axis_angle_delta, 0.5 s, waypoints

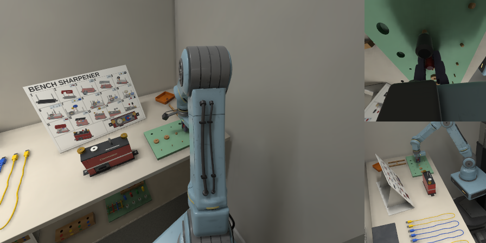R 443 -251 35, 1 0 -100, -98 19 0, 15. Base. Camera 5 130 550, 59 -50 -64, -64 -76 0

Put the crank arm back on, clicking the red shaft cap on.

position: 0.4 2.6 4.0; rotation: -0.30 -0.51 0.81 0.1; gripper: 0.5
base: 0.0 0.0 0.0
